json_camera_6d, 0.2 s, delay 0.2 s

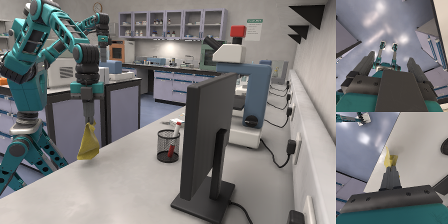R -256 26 726, -5 96 27, 97 -1 22, 2. L -357 -289 1228, -5 96 27, 31 27 -91, 94. Camera 388, 5 -96 -27
{"right": {"position": [-0.256, 0.026, 0.726], "rotation": [-0.219, -0.278, 0.935, 0.974, -0.012, 0.225], "gripper": 0.002}, "left": {"position": [-0.357, -0.289, 1.228], "rotation": [0.951, -0.040, 0.307, 0.306, 0.271, -0.913], "gripper": 0.094}}

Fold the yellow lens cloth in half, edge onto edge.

{"right": {"position": [-0.257, 0.033, 0.693], "rotation": [-0.742, -0.219, 0.634, 0.669, -0.168, 0.724], "gripper": 0.000}, "left": {"position": [-0.357, -0.289, 1.228], "rotation": [0.951, -0.041, 0.307, 0.306, 0.271, -0.913], "gripper": 0.094}}
